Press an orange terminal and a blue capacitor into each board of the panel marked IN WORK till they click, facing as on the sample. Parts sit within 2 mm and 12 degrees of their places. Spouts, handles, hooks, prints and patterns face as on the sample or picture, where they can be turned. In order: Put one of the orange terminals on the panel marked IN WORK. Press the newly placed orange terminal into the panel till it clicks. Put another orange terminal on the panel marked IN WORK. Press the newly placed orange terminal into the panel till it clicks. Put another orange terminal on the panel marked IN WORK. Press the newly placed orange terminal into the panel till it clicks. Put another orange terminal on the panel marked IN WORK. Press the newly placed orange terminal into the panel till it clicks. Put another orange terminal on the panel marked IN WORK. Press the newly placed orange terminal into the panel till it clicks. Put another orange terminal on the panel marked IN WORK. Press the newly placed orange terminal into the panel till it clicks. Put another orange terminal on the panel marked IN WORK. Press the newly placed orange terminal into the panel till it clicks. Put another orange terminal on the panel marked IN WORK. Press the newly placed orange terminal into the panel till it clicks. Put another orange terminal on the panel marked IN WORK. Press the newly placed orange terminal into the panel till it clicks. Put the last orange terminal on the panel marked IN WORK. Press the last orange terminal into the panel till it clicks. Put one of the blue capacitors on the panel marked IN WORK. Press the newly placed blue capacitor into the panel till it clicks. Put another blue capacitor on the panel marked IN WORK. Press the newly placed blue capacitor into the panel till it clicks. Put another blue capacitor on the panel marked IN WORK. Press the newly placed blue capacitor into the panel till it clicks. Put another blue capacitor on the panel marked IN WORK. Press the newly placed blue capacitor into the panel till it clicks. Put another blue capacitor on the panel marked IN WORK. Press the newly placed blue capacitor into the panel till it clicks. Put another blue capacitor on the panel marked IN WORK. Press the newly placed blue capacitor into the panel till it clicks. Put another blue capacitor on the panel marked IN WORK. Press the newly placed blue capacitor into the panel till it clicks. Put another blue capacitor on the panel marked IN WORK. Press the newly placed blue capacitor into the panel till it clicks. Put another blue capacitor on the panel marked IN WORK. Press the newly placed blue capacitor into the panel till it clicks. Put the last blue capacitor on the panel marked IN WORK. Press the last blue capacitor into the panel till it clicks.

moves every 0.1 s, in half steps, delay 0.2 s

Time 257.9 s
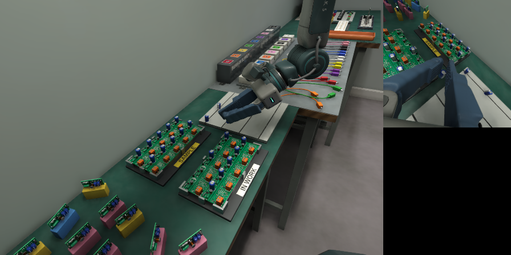C536 R511587379415552495493497600010e571459376

R477516445
R489516471
R497514490500500500500
R500510497
hold
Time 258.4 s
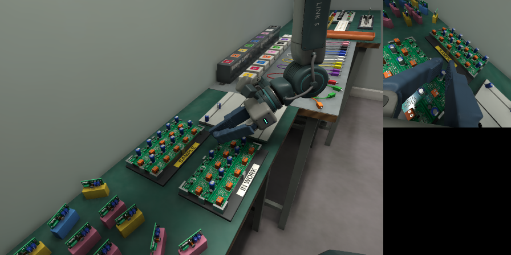C536 R505591367415552496493497600010e561463368

R502500499
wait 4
R503498500
hold
R503498500
hold
